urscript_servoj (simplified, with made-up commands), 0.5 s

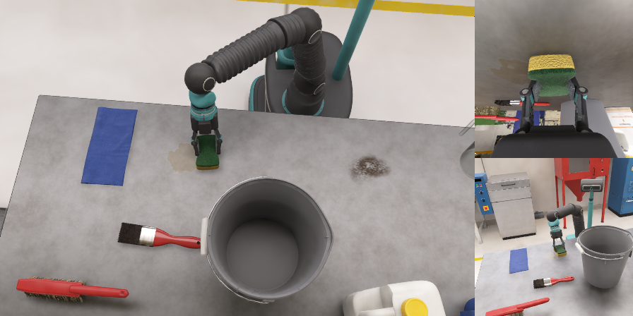R joints 52 9 71 22 84 -54, 463 -368 905, 46 2 -89, -6 100 -1, 46. Torso joints 143. Camera 948 -295 2090, -36 1 -93, 2 100 0
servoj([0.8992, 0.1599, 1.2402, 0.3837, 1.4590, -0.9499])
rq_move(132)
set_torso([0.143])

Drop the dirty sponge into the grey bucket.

servoj([0.8866, 0.1440, 1.2641, 0.3825, 1.4566, -0.9407])
rq_move(138)
